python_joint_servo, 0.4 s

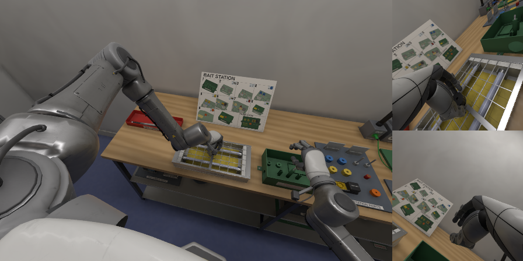R joints 8 42 -41 110 -43 -28 82, 608 -183 212, 67 22 -71, 67 22 71, 25, tips 15 30 134, 26 71 136, 7 71 136, -11 44 71. L joints 78 46 -128 106 1 -40 125, 585 132 82, -1 -3 -100, -95 30 0, 37, tips 14 -23 134, 26 -76 135, 7 -76 135, -11 -43 71. Torso joints 865. Base. Head 24 49. Camera 127 29 761, 60 26 -75, 40 -92 0
right.servo_j([0.138, 0.742, -0.708, 1.928, -0.750, -0.488, 1.439])
right.gripper.move(0.025)
right.move_thumb(0.015, 0.030, 0.134)
right.move_index(0.026, 0.071, 0.136)
right.move_middle(0.007, 0.071, 0.136)
right.move_ring(-0.011, 0.044, 0.071)
left.servo_j([1.367, 0.796, -2.241, 1.848, 0.013, -0.698, 2.181])
left.gripper.move(0.037)
left.move_thumb(0.014, -0.023, 0.134)
left.move_index(0.026, -0.076, 0.135)
left.move_middle(0.007, -0.076, 0.135)
left.move_ring(-0.011, -0.043, 0.071)
torso.move(0.865)
base.move(0.000, 0.000, 0.000)
head.move(0.412, 0.851)

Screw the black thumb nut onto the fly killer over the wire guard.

right.servo_j([0.140, 0.743, -0.709, 1.929, -0.747, -0.489, 1.438])
right.move_thumb(0.015, 0.030, 0.133)
right.move_middle(0.007, 0.072, 0.136)
left.servo_j([1.282, 0.643, -2.009, 1.908, 0.587, -1.376, 2.530])
left.gripper.move(0.035)
left.move_thumb(0.014, -0.025, 0.134)
left.move_ring(-0.011, -0.044, 0.070)
